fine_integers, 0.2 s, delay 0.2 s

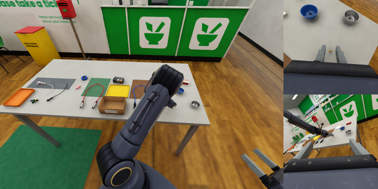R 448 -182 214, 47 88 -7, 80 -46 -39, 110. L 622 249 46, 65 -23 -72, -33 -94 0, 30. Camera 34 52 733, 52 46 -72, 66 -76 0
44777,-18212,21371,-16966,-5997,-12356,11000,62203,24889,4616,27623,-4665,11070,2968

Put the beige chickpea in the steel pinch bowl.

44760,-18228,21375,-16964,-6005,-12366,11000,62297,24829,3711,27629,-4664,11046,3018
